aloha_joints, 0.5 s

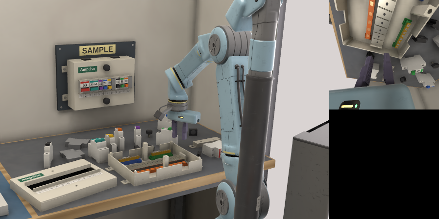R joints 28 12 4 112 -19 65 35, 433 -169 96, -1 1 -100, 97 24 -1, 25. Torso joints 392. Base. Camera -511 980 621, 63 -72 -28, -75 -66 4
[0.486, 0.215, 0.071, 1.963, -0.325, 1.142, 0.613, 0.35, 0.392, 0.000, 0.000, 0.000]

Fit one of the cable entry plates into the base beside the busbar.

[0.645, 0.235, 0.051, 2.048, -0.276, 1.002, 0.182, 0.35, 0.392, 0.000, 0.000, 0.000]
